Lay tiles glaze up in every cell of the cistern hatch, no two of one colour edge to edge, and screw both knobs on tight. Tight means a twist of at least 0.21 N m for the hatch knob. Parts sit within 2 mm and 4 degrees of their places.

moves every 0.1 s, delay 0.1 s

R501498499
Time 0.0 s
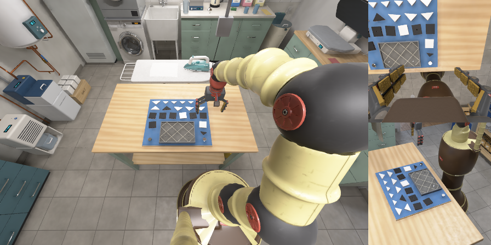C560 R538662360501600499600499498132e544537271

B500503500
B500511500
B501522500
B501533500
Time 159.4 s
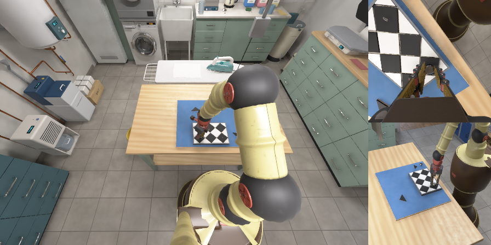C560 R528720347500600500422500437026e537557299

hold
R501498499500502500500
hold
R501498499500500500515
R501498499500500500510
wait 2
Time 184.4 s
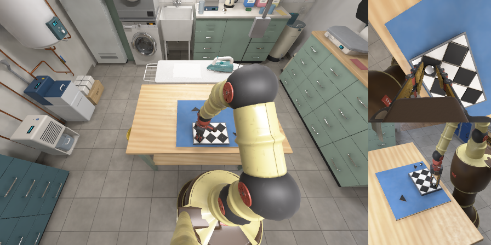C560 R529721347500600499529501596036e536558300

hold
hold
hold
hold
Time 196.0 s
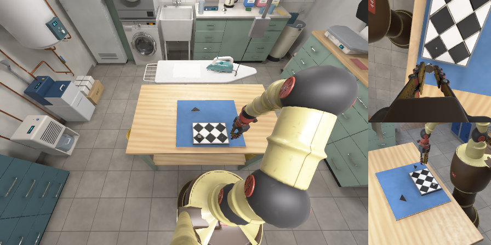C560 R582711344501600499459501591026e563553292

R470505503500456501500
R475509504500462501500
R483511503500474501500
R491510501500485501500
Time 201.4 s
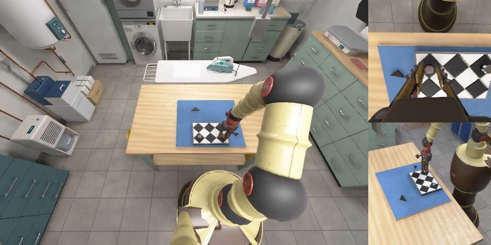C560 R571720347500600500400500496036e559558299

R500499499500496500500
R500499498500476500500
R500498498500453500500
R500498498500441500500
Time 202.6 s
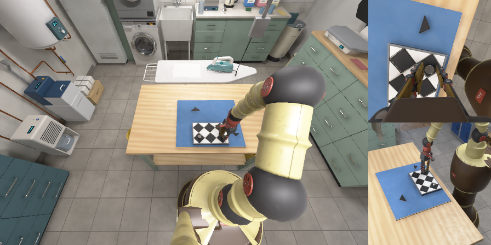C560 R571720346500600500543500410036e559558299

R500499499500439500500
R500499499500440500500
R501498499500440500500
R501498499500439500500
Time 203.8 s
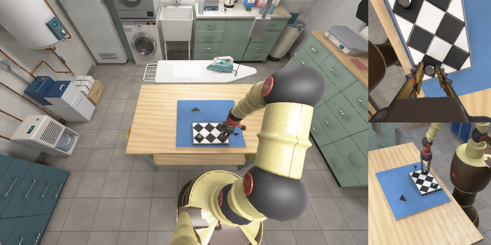C560 R571720347500600499507501600036e559558299

R500499499500439500500
R500498499500439500500
R500498499500443500480
R500499499500464500500
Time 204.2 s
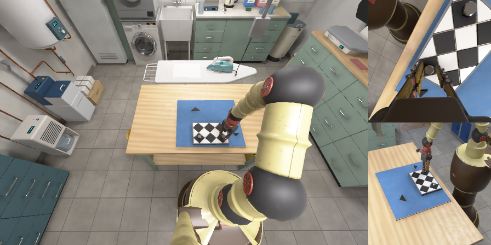C560 R571720347500600499428500570036e559558299

R500499499500486500500
hold
hold
hold
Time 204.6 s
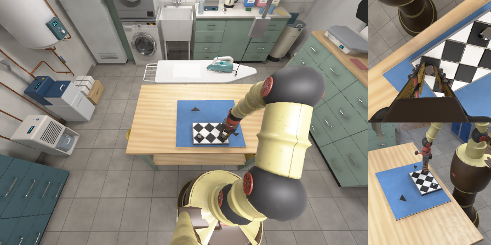C560 R571720347500600499415501552027e559558299

hold
hold
R500498499501504500500
R500498499501524500500
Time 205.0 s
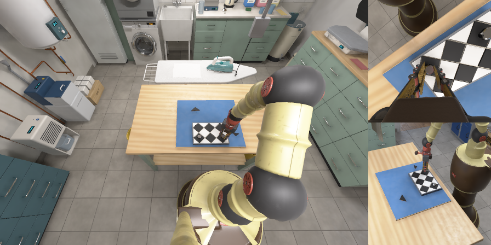C560 R571720347500600499415500553026e559558299

R500498499500546500500
R500498499500558500500
R500498499500561500500
R500498499500561500500
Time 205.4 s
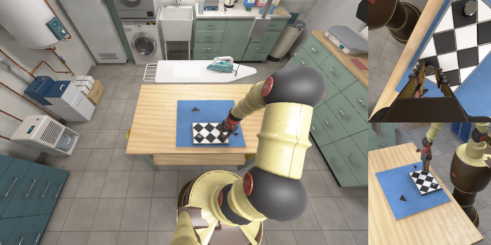C560 R571720346500600500464501593026e559558299

R500498499500561500500
R500498499500561500500
R500498499500561500500
R500498499500561500500
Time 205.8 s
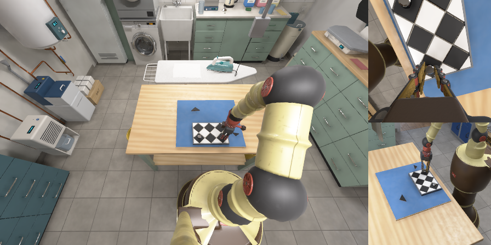C560 R571720346500600499549501587026e559558299

R499498499500561500500
R499498499500561500500
R499498499500561500500
R499498499500561500500
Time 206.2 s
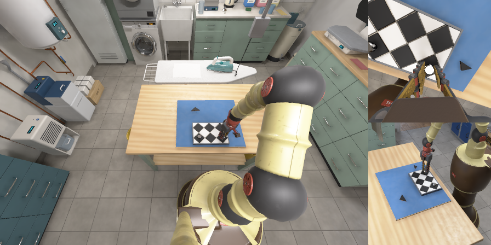C560 R571720346500600499598500518026e559558299

R500498499500561500500
R500498499500561500500
R500498499500561500500
R500498499500561500500
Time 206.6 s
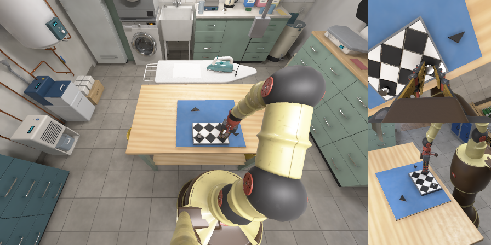C560 R571720346500600499577500436026e559558299

R500498499500561500500
R500498499500561500500
R500498499500561500500
R500498499500561500500
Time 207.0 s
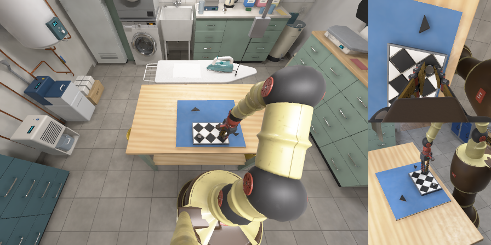C560 R571720346500600500500500400026e559558299

R500498499500561500500
R500498499500561500500
R500498499500561500500
R500498499500561500500
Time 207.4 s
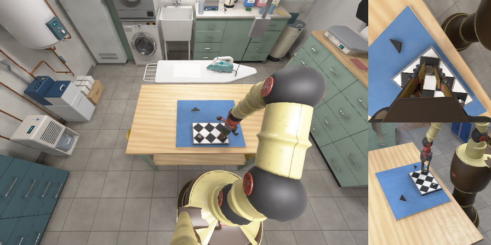C560 R571720346500600500424500436026e559558299

R500498499500557500500
R500498499500537500500
R500498499500515500500
hold
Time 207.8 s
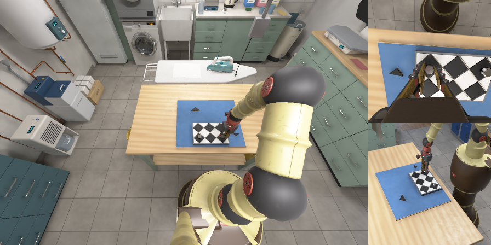C560 R571720346500600500400500495026e559558299

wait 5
R500497498
hold
hold
R500497498500500500515
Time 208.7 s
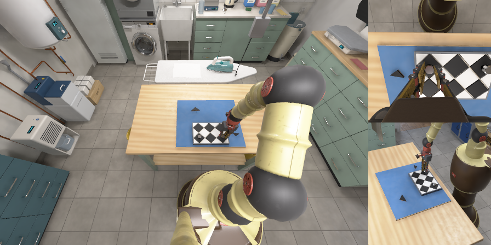C560 R571720346500600500400500496026e559558298

R500497498500500500510
hold
hold
R501498499
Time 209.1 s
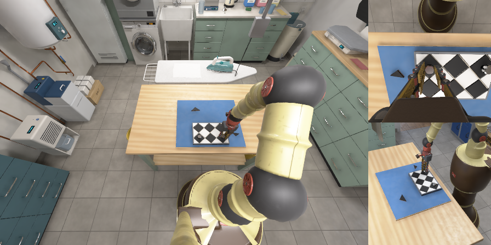C560 R571720346500600500400500496034e559558298

hold
R500499500500487500500
R500499500500464500500
R500499499500446500500
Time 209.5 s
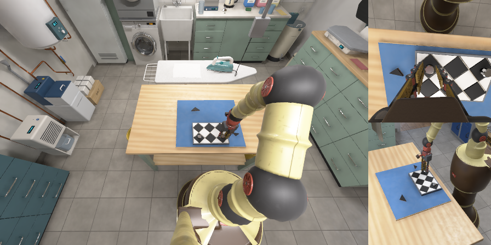C560 R571720346500600500404500474036e559558299

R500498498500440500500
R500498498500439500500
R500498499500439500500
R500499499500439500500
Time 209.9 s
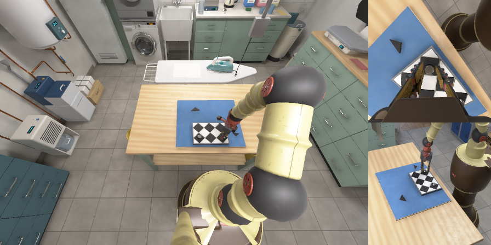C560 R571720346500600500458500409036e559558299

R500499499500439500500
R501499499500439500500
R501498499500439500500
R501498499500439500500
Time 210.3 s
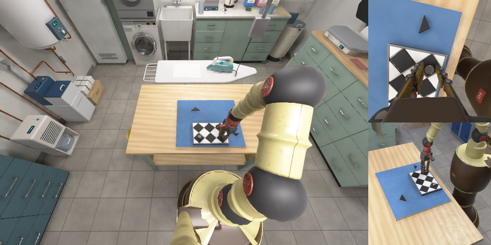C560 R571720346500600500543500410036e559558299

R500498499500439500500
R500499499500439500500
R500499499500439500500
R501499499500439500500
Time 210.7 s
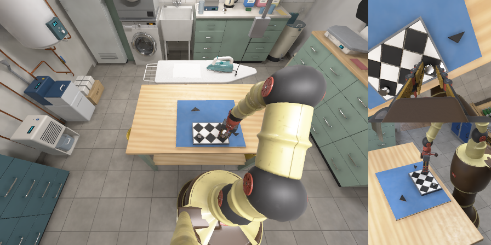C560 R571720346500600499597500475036e559558299

R501498499500439500500
R500498499500439500500
R500499499500439500500
R500499499501439500500
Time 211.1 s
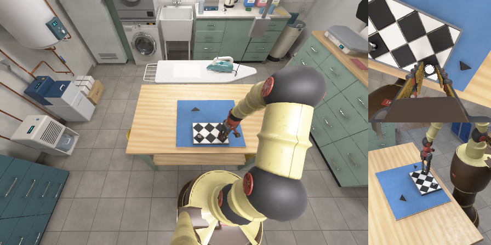C560 R571720346500600499581501558036e559558299

R500499499501439500500
R500498499500439500500
R500498499500439500500
R500498500500439500500
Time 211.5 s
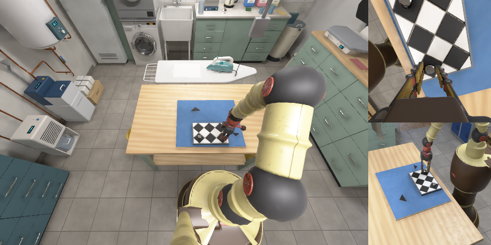C560 R571720346500600499507501600036e559558299

R500499499500439500500
R500499499500439500500
R500499499501440500500
R500498499501453500481
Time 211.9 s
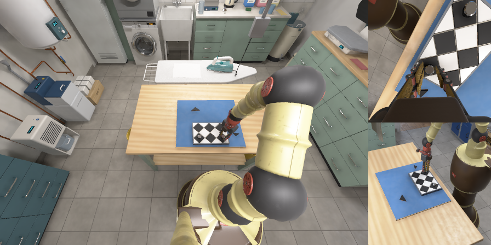C560 R571720346500600499428500570036e559558299

R500498498500475500500
hold
hold
R500499500
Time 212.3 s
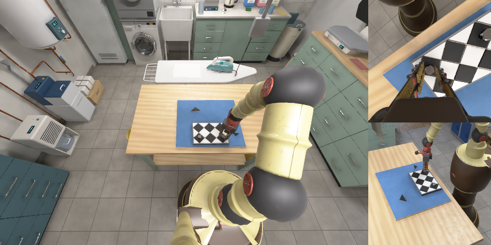C560 R571720346500600499415500552027e559558299

hold
hold
hold
R501499499500513500500
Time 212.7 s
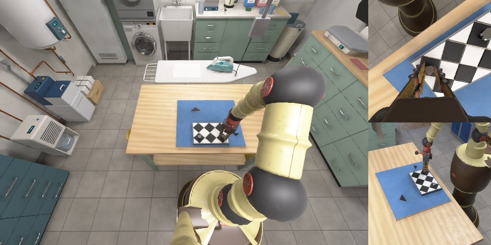C560 R571720346500600499415500552026e559558299

R501499499500536500500
R501499499500554500500
R501499499500561500500
R501499499500561500500
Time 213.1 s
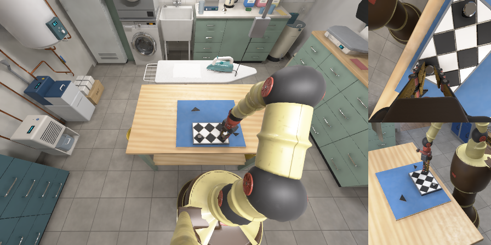C560 R571720346500600499465500594026e559558299

R501499499500561500500
R501499498500561500500
R501499498500561500500
R501499498500561500500
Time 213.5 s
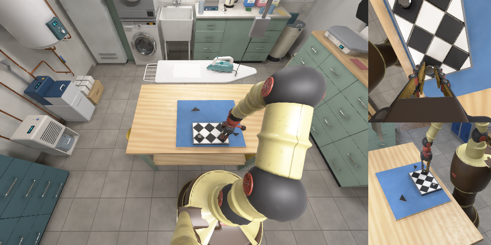C560 R571720346500600500549500587026e559558299

R501499498500561500500
R501499498500561500500
R501499498500561500500
R501499498500561500500
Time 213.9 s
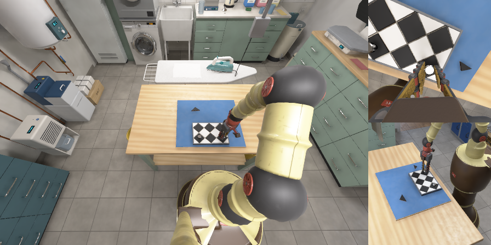C560 R571720346500600500598500518026e559558299

R500499498500561500500
R500499498500561500500
R500499498500561500500
R500499498500561500500
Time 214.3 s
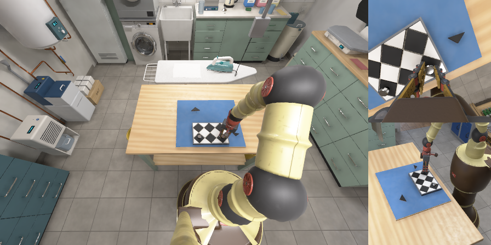C560 R571720346500600500577500436026e559558299

R500499498500561500500
R499499498500561500500
R499499498500561500500
R499499499500561500500
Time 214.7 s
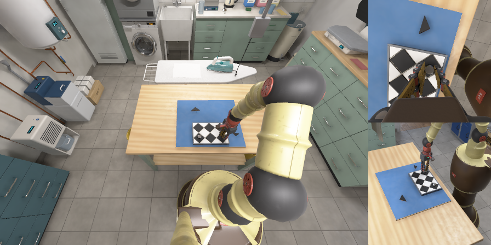C560 R571720346500600500500500400026e559558299

R499499499500561500500
R500499499500561500500
R500499499500561500500
R500499499500561500500
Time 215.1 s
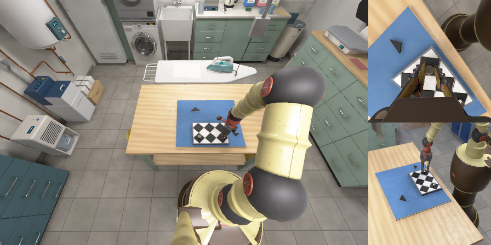C560 R571720346500600499423500436026e559558299

R500499499500561500500
R500499500501548500500
R500499500500525500500
hold
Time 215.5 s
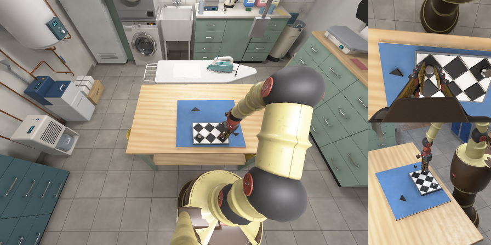C560 R571720346500600499400500495026e559558299

hold
hold
R500499499501500500514
R500499499501500500510
hold
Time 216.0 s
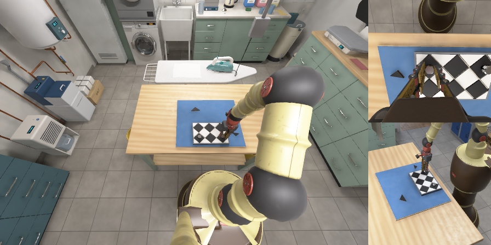C560 R571720346500600499400500496026e559558299

hold
hold
hold
hold
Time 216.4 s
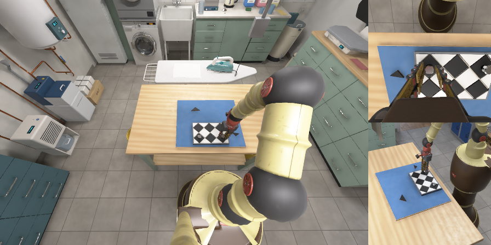C560 R571720346500600500400500496036e559558299

hold
R500498499500487500500
R500498499500464500500
R500499499500446500500
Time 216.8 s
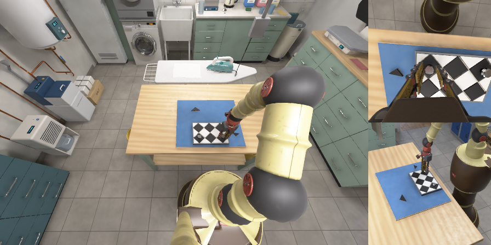C560 R571720346500600500403500474036e559558299

R500499499500439500500
R500499499500439500500
R501498499500439500500
R501498499500439500500
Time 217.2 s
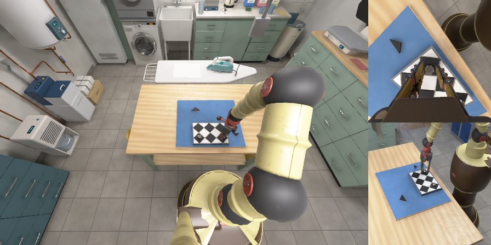C560 R571720346500600500458500409036e559558299

R500498499500439500500
R500499499500439500500
R500499498500439500500
R501499498500439500500
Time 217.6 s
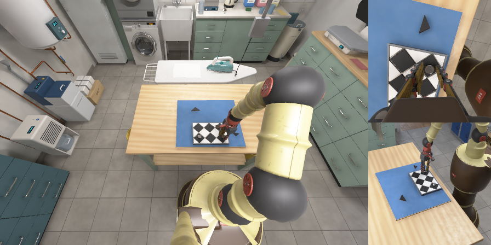C560 R571720346500600500543500410036e559558299

R501498499500439500500
R501498499500439500500
R500499499500439500500
R500499499500439500500
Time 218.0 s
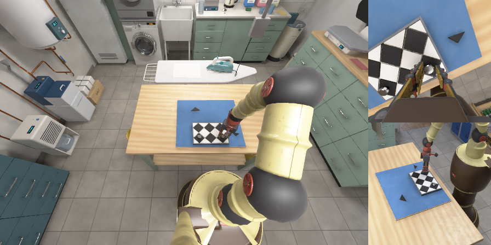C560 R571720346500600500597500475036e559558299

R500499500500439500500
R501498500500439500500
R501498499500439500500
R500498499500440500500
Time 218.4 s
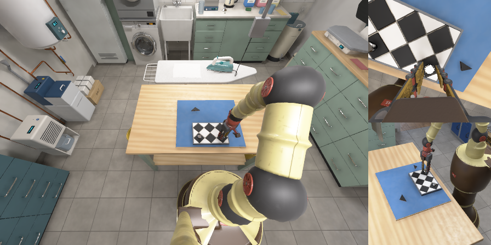C560 R571720346500600499581501559036e559558299

R500499499501440500500
R500499499501439500500
R500499499500439500500
R500498499500439499500
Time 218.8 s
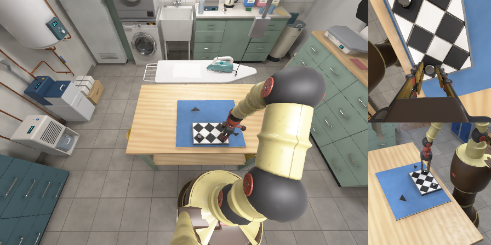C560 R571720346500600499508501600036e559558299

R500499499500439500500
R500499499500439500500
R500499499500439500500
R500498499501452500481
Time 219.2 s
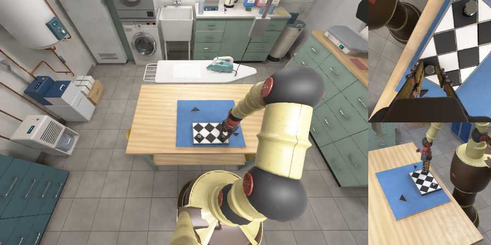C560 R571720346500600499428501569036e559558299

R500498499500475500500
hold
hold
hold
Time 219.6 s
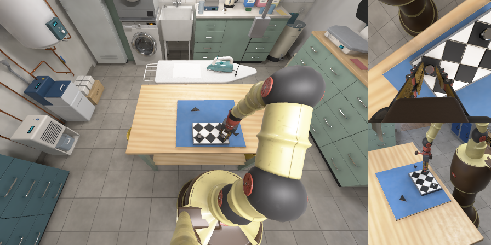C560 R571720346500600499415501552032e559558299

hold
hold
hold
hold
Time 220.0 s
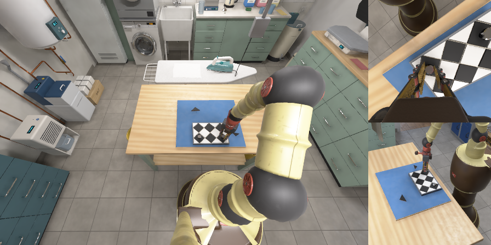C560 R571720346500600499415501552026e559558299

hold
R500499498500513500500
R500499498501537500500
R500499498501554500500
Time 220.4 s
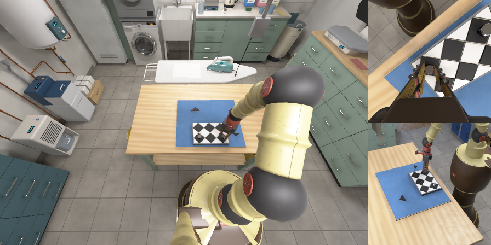C560 R571720346500600500429501570026e559558299

R501499498500560500500
R501499498500561501500
R500499498500561501500
R500499498500561500500
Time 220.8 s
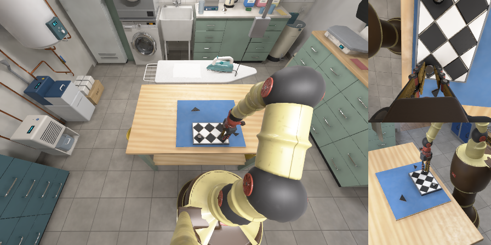C560 R571720346500600499507501600026e559558299

R500499498500561500500
R500499498500561500500
R500499498500561500500
R500499498500561500500
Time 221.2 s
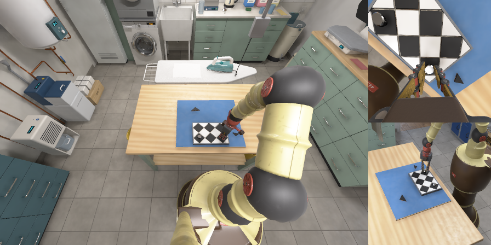C560 R571720346500600499581500558026e559558299

R500499499500561500500
R500499499500561500500
R500499499500561500500
R500499499500561500500
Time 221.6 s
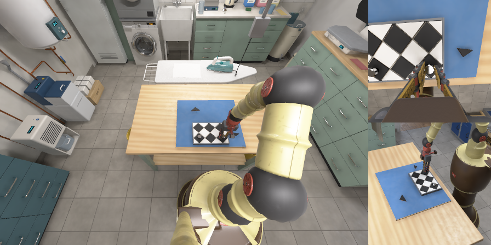C560 R571720346500600499597500475026e559558299

R500499499500561500500
R500499499500561500500
R500499499500561500500
R500499499500561500500
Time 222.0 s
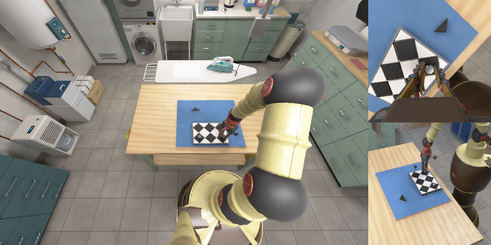C560 R571721346500600500543500410026e559558299

R500499499500561500500
R500499499500561500500
R500499499500561500500
R501499499500561500500
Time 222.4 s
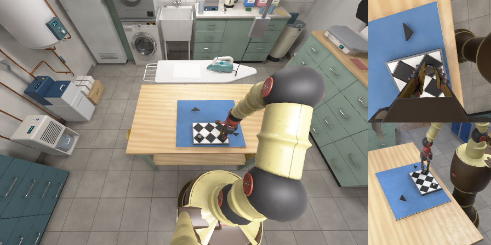C560 R571721346500600500458500409026e559558299

R501499499500561500500
R501499499500561500500
R501499499500561500500
R501499499500548500500
